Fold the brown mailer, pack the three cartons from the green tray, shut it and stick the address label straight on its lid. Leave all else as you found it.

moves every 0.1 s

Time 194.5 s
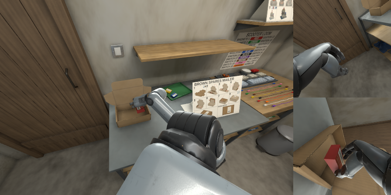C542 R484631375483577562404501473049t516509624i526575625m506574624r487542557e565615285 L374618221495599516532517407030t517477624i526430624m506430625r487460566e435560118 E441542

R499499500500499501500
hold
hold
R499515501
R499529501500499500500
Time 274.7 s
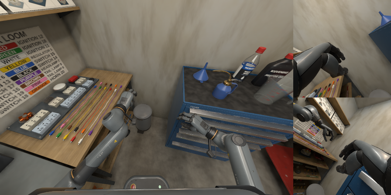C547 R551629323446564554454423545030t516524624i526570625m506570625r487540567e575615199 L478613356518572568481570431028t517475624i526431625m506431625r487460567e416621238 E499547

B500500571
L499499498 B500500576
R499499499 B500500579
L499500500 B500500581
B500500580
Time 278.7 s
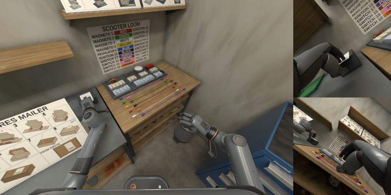C547 R551629323446564554454423545030t517524624i526570625m506570625r487540567e576615201 L398636364461576553544565439030t517476624i526430625m506430625r487460567e427624235 E499547

L496498508
L492497516
L490498518
L490499515t500498500i500502500m500502500
L493499509t500495499i500501500m500502499r500500499
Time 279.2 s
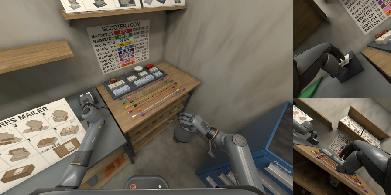C547 R551629322446564554454423545030t517524624i526570625m506570625r487540567e576614201 L393635371461576553544565439028t517475624i526431625m506431625r487460567e425624241 E499547

L497499504t500497500i500502500m500502500r500500499
Lt500498500i500501500m500501500
L500500499t500495499i500503500m500503500r500500499
L501500498t500496500i500504500m500504500r500500501
Lt500496500i500505500m500505500r500500501
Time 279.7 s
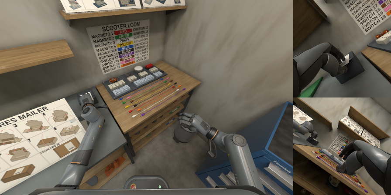C547 R551629323446564554454423545030t517524624i526570625m506570625r487540567e576614201 L393634372461576553544565439018t517469623i525435625m506436624r487460566e425623242 E499547

L502499498i500505500m500505500
Lt500497500i500505500m500505500
L501500498t500496500i500505500m500504500
L501500498t500496500i500505500m500505500
Lt500496500i500505500m500505500
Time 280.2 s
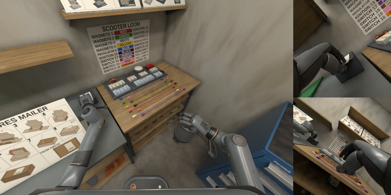C547 R551629323446564554454423545030t517524624i526570625m506570625r487540567e576615201 L394634371461575553544566439007t517465624i524442625m506441625r487460567e425624241 E499547

L501500499t500501500i499505500m500500499
L501501499t500497499i500502499m500503498
L501500499t501493498i500503498m500505498r500500498
L501496499r500500497
L501492499r500500497
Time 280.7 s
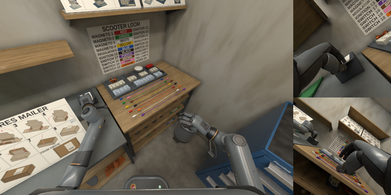C547 R551629323446564554454423545030t517524624i526570625m506570625r487540567e576614201 L394633370461576553544566439003t517462623i524444624m506442625r487460564e425624241 E499547

L500485500i500503499r500500498
L500478500t500496499i500504499m500504498r500499498
L501469500t500495498i500504499r500499498e494498505
L500463500t500495498m500503499r500499498e493497507
L499459500500499500500t501495498i500503499r500500497e493497510
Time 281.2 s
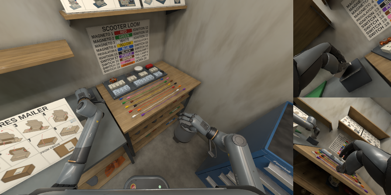C546 R551629323446564554454423545030t516524624i526570625m506570625r487540567e576615201 L394618370461576553544566439000t517459622i524447624m506447623r487459561e423623243 E499547

L499461500t501499500i500501500m500501500r500500497e493497511
L500474501t501497499i500502499
L500491500t501495499i500503499r500499498
Lm500501499r500499498
Li500504499m500502499
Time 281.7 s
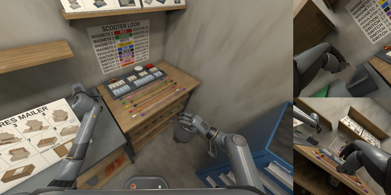C547 R551629323446564554454423545030t517524624i526570625m506570625r487540567e576614201 L394609370461576553545565439000t517458622i524446624m506448623r487458557e421622246 E499547

Lt501495498r500499499
L500500500t501494498i500506498m500502499
Lm500502499
L499500500
hold
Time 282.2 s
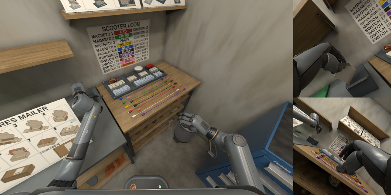C547 R551629323446564554454423545030t517524624i526570625m506570625r487540567e576614201 L394610370461576553545565439000t517458622i524447624m506448623r486457557e421622246 E499547

Lt501493497
hold
Lt501493498
L511496498501502500500
L530487495502505501500
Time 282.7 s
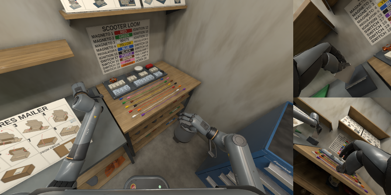C547 R551629322446564554454424545030t517524624i526570625m506570625r487540567e576614201 L397608370462575554544566439000t517458622i524447624m506448623r486457557e422622246 E499547

L546482491503507502500t501492497i499506498m500502499
L555482487504509502500e510504487
L559486484504511502500t502491496i499507497m500503499e508503483
L559491482504513503500t502490496i499508497m500504499e506503479
L559497481504515503500e504502477
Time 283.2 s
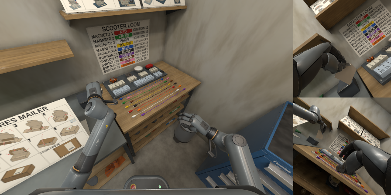C547 R551629323446564554454423545030t516524624i526570625m506570625r487540567e576614201 L428601362470569566528572437000t517458622i524447624m506449623r486457557e427624238 E499547

L559501482503517502500
L560504483502518501500t502489496
L560506485502519501500
L559505486501521500500e492498490
L559503485500522499500e488497497
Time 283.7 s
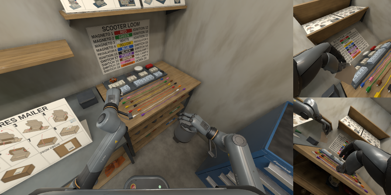C547 R551629323446564554454423545030t517524624i526570625m506570625r487540567e576614201 L460603354493566575503575434000t517458622i524447624m506449623r486457557e426624229 E499547

L556500482499521499500e489497499
L550498479499519498500e489496498
L537498481500514498500e491497498
L517500490500507499500e494499499
Le497500501
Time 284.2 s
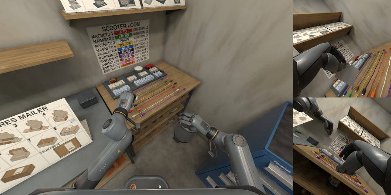C546 R551629323446564554454423545030t517524624i526570625m506570625r487540567e576614201 L480602346512567573489574434000t517458622i524447624m506449623r486457557e422623228 E499547

hold
hold
hold
hold
L500500500 B499500495
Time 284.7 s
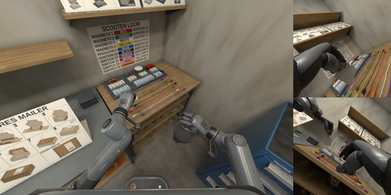C547 R551629323446564554454423545030t517524624i526570625m506570625r487540567e576614201 L480602346513567573489574434000t517458622i524447624m506449623r486457557e422623228 E499547

B498500487
B497500475
R501500499 Li499509496 B496500465
L502499500 B495500455
R501500499 B494500448
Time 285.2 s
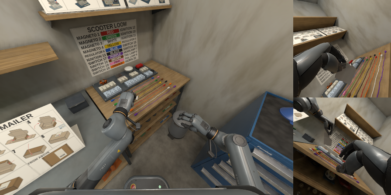C547 R551629322446564554454424545030t517524624i526570625m506570625r487540567e576614203 L480602346513567573489574434000t517458622i524448624m506450623r486457557e422623227 E499547

B493500441
B492501435
B491501429
B491501424
B491501421
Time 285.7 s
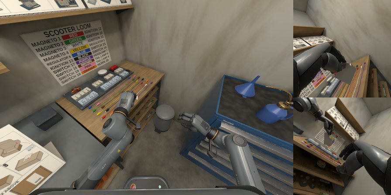C547 R551629322446564554454423545030t516524624i526570625m506570625r487540567e576614204 L480602346513567573489574434000t517458622i524448624m506450623r486457557e422623227 E499547

R501500500 L500500500500501500500 B490501418
B490501418
B490501418
B490501420
L500500500 B491501423
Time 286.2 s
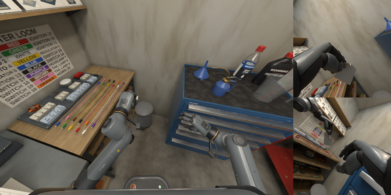C547 R551629322446564554454423545030t517524624i526570625m506570625r487540567e576614204 L480602346513567573488574434000t517458622i524448624m506450623r486457557e421623227 E499547

B491501428
B492501433
R499500500 B492501439
B494501446
L499500500 B495501455
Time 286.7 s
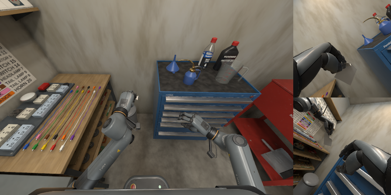C546 R551629322446564554454423545030t517524624i526570625m506570625r487540567e576614203 L480602346513567573488574434000t517458622i524448624m506450623r486457557e421623228 E499547

R499500501 B496501464
B496500473
L499500500 B498500482
R499499500 B499500491
L499501500500499500500 B498500498
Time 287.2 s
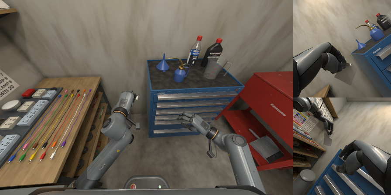C547 R551629323446564554454423545030t517524624i526570625m506570625r487540567e576614201 L480602346513567573488574434000t517458622i524448624m506450623r486457557e421623229 E499547

Lt503489497 B494500501
B488500501
L500498498 B483500501
B478500501
B473500502
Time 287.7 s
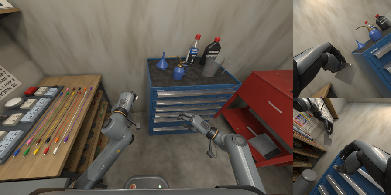C547 R551629322446564554454423545030t517524624i526570625m506570625r487540567e576614203 L480602346513567573489574434000t517457623i524447624m506449623r486457557e422623230 E499547

B467500502
B462500502
B458500502
B454500502
B450500501
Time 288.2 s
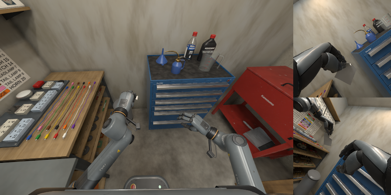C547 R551629322446564554454424545030t517524624i526570625m506570625r487540567e576614204 L480602346513567573489574434000t517457623i524447624m506449623r486457557e422623231 E499547

B446500501
B442500501
B439500501
B436500501
B434500501
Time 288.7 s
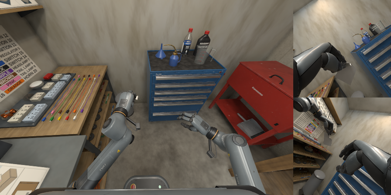C547 R551629322446564554454423545030t516524624i526570625m506570625r487540567e576614205 L480602346513567573489574434000t517457623i524447624m506449623r486457557e422623232 E499547

B431500501
B429500501
B427500501
B427500501
B426500501
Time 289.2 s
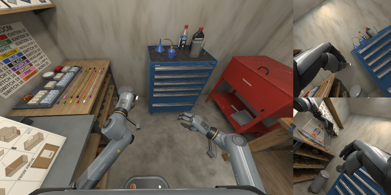C546 R551629323446564554454423545030t517524624i526570625m506570625r487540567e576614205 L480602346513567573489574434000t517457623i524447624m506449623r486457557e422623233 E499547

B425500501
B425500501
B425500501
B426500500
B427500500
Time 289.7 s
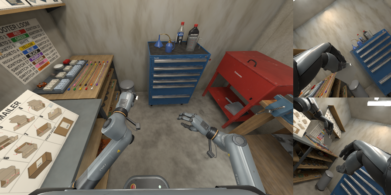C546 R551629323446564554454423545030t517524624i526570625m506570625r487540567e576614205 L480602346513567573489574434000t517457623i524447624m506449623r486457557e422623233 E499547

B429500501
B430500501
B432500501
B435500501
B439500501
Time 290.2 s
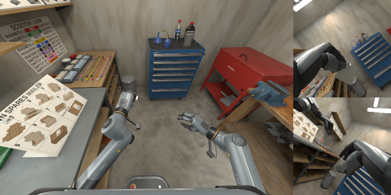C546 R551629323446564554454423545030t517524624i526570625m506570625r487540567e576615205 L480602346513567573489575434000t517457623i524447624m506449623r486457557e422623232 E499547

B442500501
B445500501
B448500500
B452500500
B457500500
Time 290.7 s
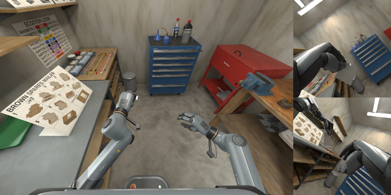C546 R551629323446564554454423545030t517524624i526570625m506570625r487540567e576615204 L480602346513567573489575434000t517457623i524447624m506449623r486457557e422623231 E499547

B462500501
B466500501
B471500500
B476500500
B481500500
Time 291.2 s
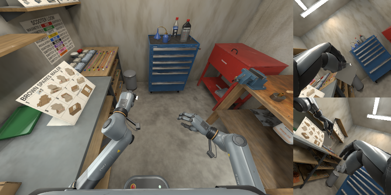C546 R551629323446564554454423545030t517524624i526570625m506570625r487540567e576615203 L480602346513567573489575434000t517457623i524447624m506449623r486457557e422623230 E499547

Lt503490495i499510496m500502499 B487500500
B492500500
hold
B500500503
B501500508
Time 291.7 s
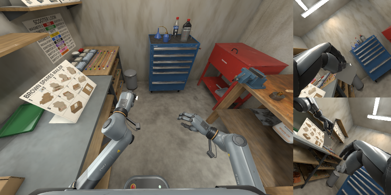C547 R551629323446564554454423545030t517524624i526570625m506570625r487540567e576614201 L480602346512567573489574434000t517458622i524448624m506450623r486457557e422623229 E499547

B502500516
B502500524
R499500500 L499500500 B502500531
B502500537
B503500542
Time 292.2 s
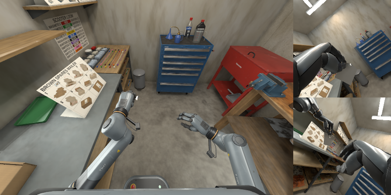C547 R551629323446564554454423545030t516524624i526570625m506570625r487540567e576614200 L480602346512567573489574434000t517458622i524448624m506450623r486457557e422623230 E499547

L499500500 B504500548
R499500501 B504500553
B504500558
B505500563
B505500567
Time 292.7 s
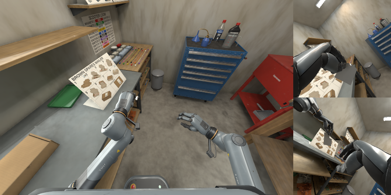C546 R551629323446564554454423545030t517524624i526570625m506570625r487540567e575615199 L479602346513567573489574434000t517458622i524448624m506450623r486457557e422623230 E499547

B505500572
L499500500 B505501575
L499500499 B506501579
B506501581
B506501583
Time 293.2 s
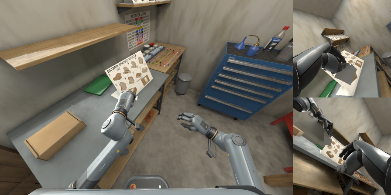C547 R551629323446564554454423545030t517524624i526570625m506570625r487540567e575615199 L479602346513567573489574434000t517458622i524448624m506450623r486457557e422623230 E499547

B506501584
B506501585
R499500500 B506501586
B507501586
B507501585
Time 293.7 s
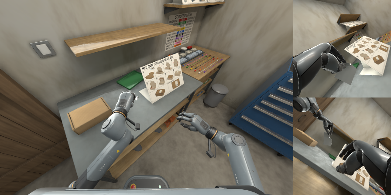C547 R550629323446564554454423545030t516524624i526570625m506570625r487540567e575615199 L479602346513567573489574434000t517458622i524448624m506450623r486457557e422623230 E499547

B506501584
B505501582
B505501580
B506501577
B506501574
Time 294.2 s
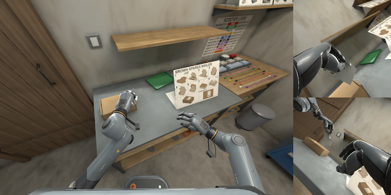C546 R550629323446564554454423545030t517524624i526570625m506570625r487540567e575615199 L479602346513567573489574434000t517458622i524448624m506450623r486457557e422623230 E499547

B505501570
B504501566
B504501562
R501499499 B504501557
B504501551
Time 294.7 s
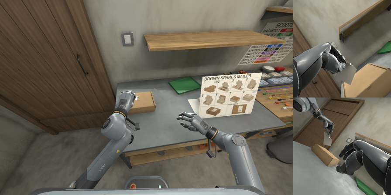C547 R551629323446564554454423545030t517524624i526570625m506570625r487540567e576615200 L479602346513567573489574434000t517458622i524448624m506450623r486457557e422623229 E499547

L501500501 B503501546
B502501540
R500500499 B502501535
B502501529
B502501522
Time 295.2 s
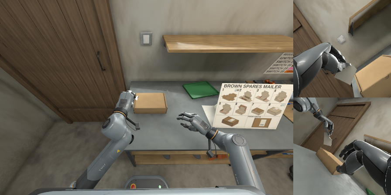C547 R551629323446564554454423545030t517524624i526570625m506570625r487540567e576615201 L479602346513567573489574434000t517458622i524448624m506450623r486457557e422623229 E499547

R501500500 L501500500 B501501515
B500501508
hold
hold
Lt502490497m500501500
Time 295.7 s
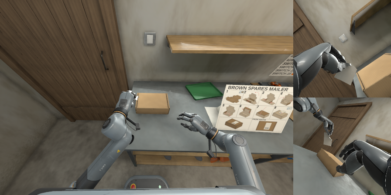C546 R551629323446564554454423545030t516524624i526570625m506570625r487540567e576614201 L480602346513567573489574434000t517458622i524448624m506450623r486457557e422623228 E499547

hold
R500500500
hold
hold
hold
R495499514495492492500 L516504514499507505500 B500500500
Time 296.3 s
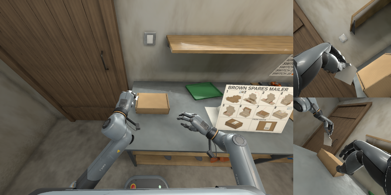C546 R551629323446565553453424546030t517524624i526570625m506570625r487540566e576614201 L480603346513567573488574434000t517458623i524448624m506449623r486457557e422623229 E499547

R490498529490485483500 L533508528498515510500
R486498547488484481500 L543509537498519514500
R483498558489485482500 L546509538497520515500e483479575
R481496561491486483500 L544507531496519514500
R481496560492487485500 L539506525496517513500
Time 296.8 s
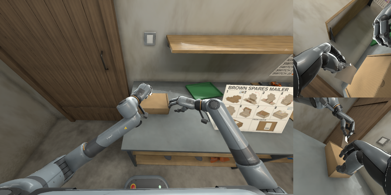C547 R543629349460589523420454539029t516524624i526570625m506570625r487540567e597612240 L503607363518575564449563441000t517458623i524448624m506449623r486457557e416615262 E499547

R480497560492488485500 L533506519496514512500
R480498561492488485500 L526505515496511509500
R481499558492487485500 L515503509497506505500
R481500551491487485500
R483501540491486484500
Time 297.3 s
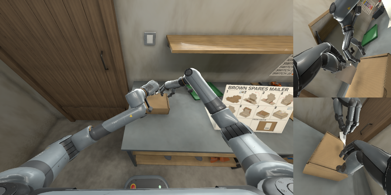C547 R535629379484599500404484523030t516524624i526570625m506570625r487540567e587595287 L512609368517580558435553446000t517458623i524448624m506449623r486457557e417606279 E499547

R485502529491485484500
R491502515495490489500
hold
R501501499500500499500
hold
